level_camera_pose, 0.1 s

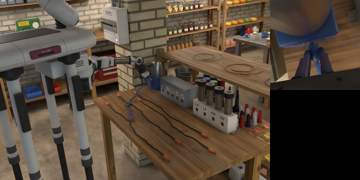R 54 807 2096, 35 92 19, 45 1 -89, 19. Base. Camera 858, -2 38 93, 100 6 0
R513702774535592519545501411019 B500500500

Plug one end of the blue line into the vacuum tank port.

R517702776538590520545501411000
